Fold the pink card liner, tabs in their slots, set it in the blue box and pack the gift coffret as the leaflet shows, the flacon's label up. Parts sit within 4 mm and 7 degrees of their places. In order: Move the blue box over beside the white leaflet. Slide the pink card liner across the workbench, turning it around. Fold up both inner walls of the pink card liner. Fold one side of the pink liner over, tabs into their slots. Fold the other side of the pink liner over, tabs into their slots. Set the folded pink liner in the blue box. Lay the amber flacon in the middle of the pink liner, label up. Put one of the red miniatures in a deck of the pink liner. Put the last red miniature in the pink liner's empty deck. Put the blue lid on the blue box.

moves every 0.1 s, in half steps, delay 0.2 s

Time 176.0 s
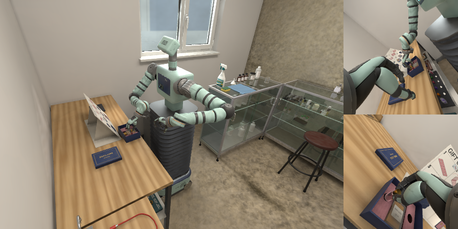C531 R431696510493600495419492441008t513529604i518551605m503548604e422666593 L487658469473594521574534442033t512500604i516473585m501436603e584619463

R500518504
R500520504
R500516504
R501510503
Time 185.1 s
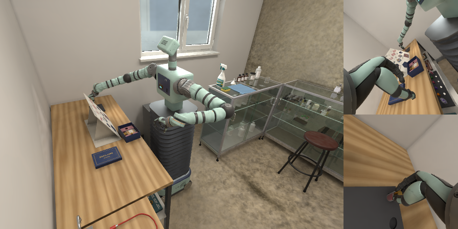C531 R309702624500600500403500522009t512528604i518549605m503551605e400639641 L487658469473594521574534442033t512500604i516473585m501436603e584619463

hold
R502478501
R502456501
R509436500
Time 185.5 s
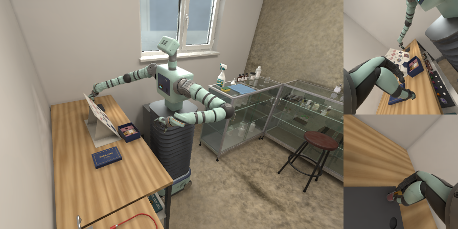C531 R309701624500600500403500522009t512528604i517549605m503551605e400638642 L487658469473594521574534442033t512500604i516473585m501436603e584619463

R521424499500496500500e506462547
R552440489500486500500
R586468483500478500500t502509498i500492498
R603484480497474501500t502510497m501497499
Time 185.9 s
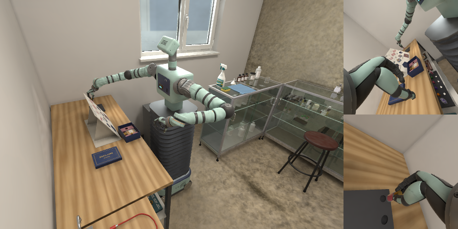C531 R314687623499600500402499518009t512528604i517549605m503551605e403631653 L487658469473594521574534442033t512500604i516473585m501436603e584619463

R608490478498472499500i500491497
R607492476498472499500
R603492474498474499500
R601492469498474499500t502511497
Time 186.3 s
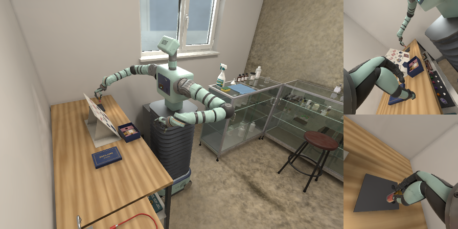C531 R337685618498600500400498497008t513528604i518548606m504550605e413624670 L487658469473594521574534442033t512500604i516473585m501436603e584619463

R600494461498474499500
R598494453498476499500
R592494446500478500500
R584496436500480500500
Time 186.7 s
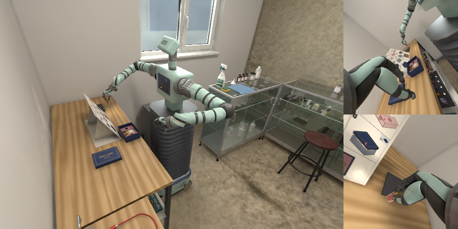C531 R359684610497600499402497479008t513528604i518547606m504550605e419617676 L487658469473594521574534442033t512500604i516473585m501436603e584619463

R578496429498482499500
R571496421498484499500
R565498416498486499500
R559498413500488500500
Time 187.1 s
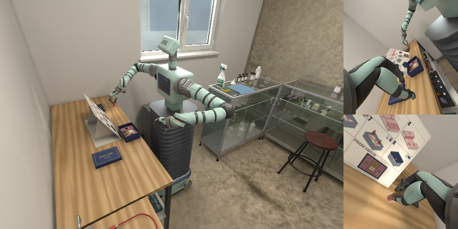C531 R376683594496600498406496466008t513528604i518547606m504550605e417625674 L487658469473594521574534442033t512500604i516473585m501436603e584619463

R557498412500488500500
R556496411498488499500e470564428
R556496411498490499500e473560418
R556496411500490500500t503511496
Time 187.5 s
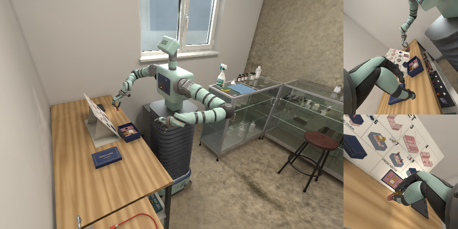C531 R389683574496600498410496457008t513528604i518547606m504550605e411641660 L487658469473594521574534442033t512500604i516473585m501436603e584619463

R557496412500488500500
R557498414498488499500
R557498414498490499500
R557498414500490500500
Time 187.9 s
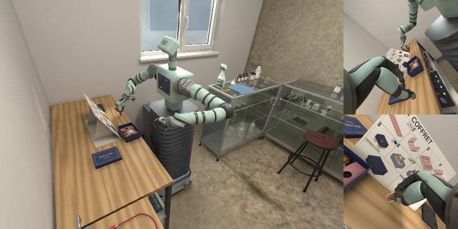C531 R401683554496600498414496450008t514528604i518548606m504550605e408654639 L487658469473594521574534442033t512500604i516473585m501436603e584619463

R554500415499488502500e506528403
R549516426497490501500e509520420
R539532441498492499500e514518442
R522542468e512512475
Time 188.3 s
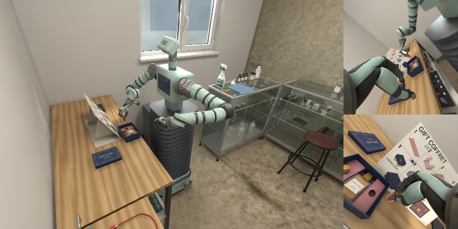C531 R413685535496600497418495443008t514528604i518548606m504550605e410661618 L487658469473594521574534442033t512500604i516473585m501436603e584619463

R507542495e506504501
R499526506
Rt502509498m500498500
Rt502507498i499494498m500499500
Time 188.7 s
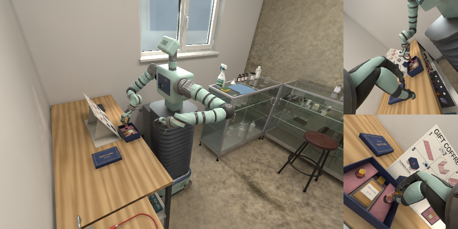C531 R416694530496600497419495442008t514528604i518548606m504550605e411663615 L487658469473594521574534442033t512500604i516473585m501436603e584619463

hold
hold
hold
hold
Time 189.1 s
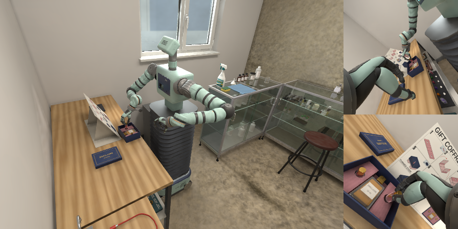C531 R416694530496600497419495441009t514528604i518548606m504550605e411663616 L487658469473594521574534442033t512500604i516473585m501436603e584619463

hold
hold
R500498504
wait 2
R499498502498500504500
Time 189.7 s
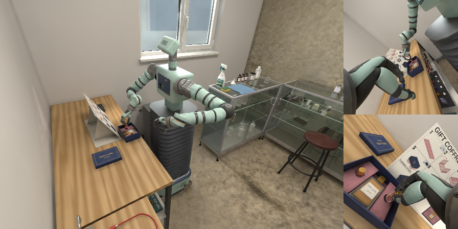C531 R416694531496600497419495442009t514528604i518548606m504550605e411662616 L487658469473594521574534442033t512500604i516473585m501436603e584619463

R500500500497500505500
R502504501
R501506503
R501508503
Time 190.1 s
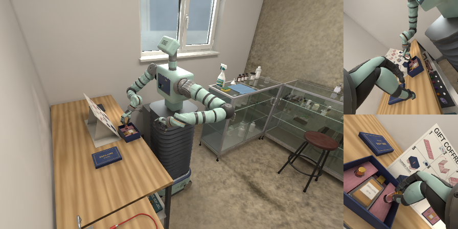C531 R416694530494600496419493442009t514528604i518548606m504550605e412663616 L487658469473594521574534442033t512500604i516473585m501436603e584619463

R501510503
R498514504
R498520504
R500518504
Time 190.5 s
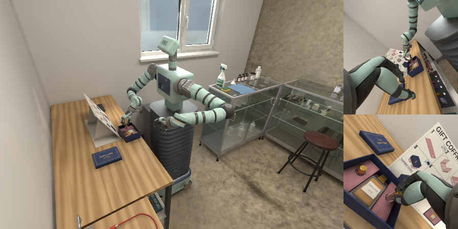C531 R416697530494600496419493442009t514528604i518548606m504550605e412663617 L487658469473594521574534442033t512500604i516473585m501436603e584619463

R500514504
R500510504
R501508503
hold
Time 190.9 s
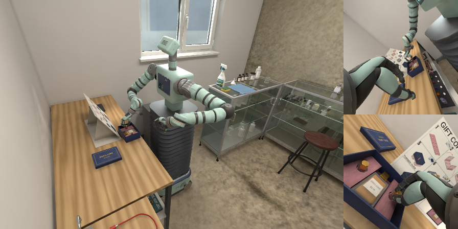C531 R415701531494600496419493442009t514528604i518548606m504550605e413664617 L487658469473594521574534442033t512500604i516473585m501436603e584619463

hold
hold
Rt500504499i499497499
Rt500499500i500499500m500499500
Ri500501500m500501500
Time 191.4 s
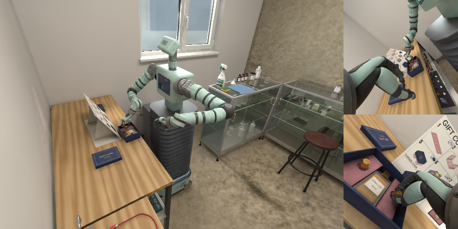C531 R416702531494600496419493442009t514528604i518548606m504550605e413664617 L487658469473594521574534442033t512500604i516473585m501436603e584619463

Rt500499500i500502500m500502500
Rt500498500i500502500m500503500
Rt500497500i500503500m500504500
Rt500494500i500509499m500505500
